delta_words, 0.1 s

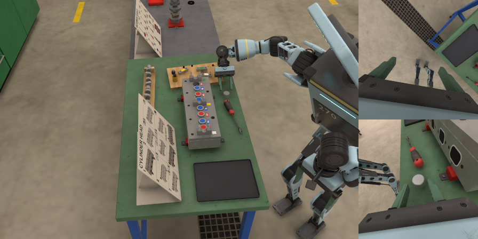R 221 1192 1376, 6 59 -80, -100 1 -7, 48. L 386 890 527, 0 100 0, -54 0 84, 110. Base. Camera 1229, -3 72 69, 100 4 0

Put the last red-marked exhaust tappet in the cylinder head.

R down 7 near 9 tipaway 0 L right 0 B500500500
